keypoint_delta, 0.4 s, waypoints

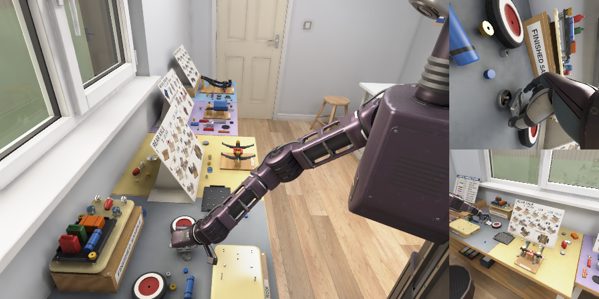R -110 708 590, -3 86 50, -100 0 -5, 38, tips 13 4 105, 13 74 106, 5 36 62, -8 34 55, -18 33 50. Base. Camera 734, 2 50 86, 100 -3 0

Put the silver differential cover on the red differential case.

R500504504495501499504501500t500502500i500498500m500500499r500500500l501500500 B500500500
